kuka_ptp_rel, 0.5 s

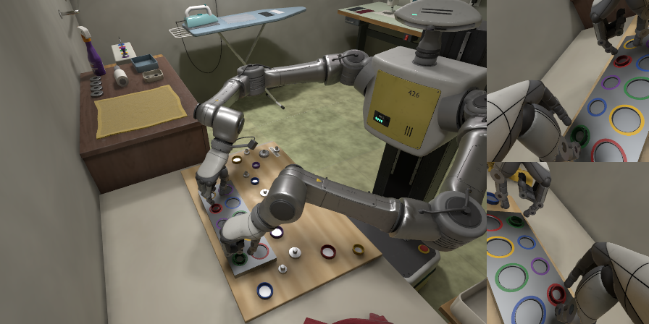R joints 77 48 -62 73 -108 61 -157, 766 -126 71, 1 0 -100, 94 34 1, 16, tips 15 27 134, 16 73 135, 7 47 80, -10 43 71. L joints 73 35 -53 77 67 -66 14, 806 78 71, 0 0 -100, -78 62 0, 16, tips 15 -27 134, 16 -73 135, 6 -47 79, -11 -43 70. Torso joints 545. Base. Camera 1003 483 713, -38 -68 -62, -84 53 -7

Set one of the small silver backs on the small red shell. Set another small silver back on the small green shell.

R: PTP_REL {A1 -3.22, A2 13.03, A3 0.59, A4 21.01, A5 -1.40, A6 2.88, A7 12.00}
R: GRIP(13.0)
R: SET_thumb({thumb_x 0.0, thumb_y 2.1, thumb_z 0.0})
R: SET_index({index_x 0.1, index_y -2.3, index_z 0.1})
L: PTP_REL {A1 -4.58, A2 7.64, A3 1.08, A4 14.47, A5 -6.52, A6 -4.71, A7 15.82}
L: GRIP(13.2)
L: SET_thumb({thumb_x 0.1, thumb_y 0.1, thumb_z 0.0})
L: SET_index({index_x -0.7, index_y 0.8, index_z 0.3})
L: SET_ring({ring_x 1.1, ring_y -0.1, ring_z 0.4})
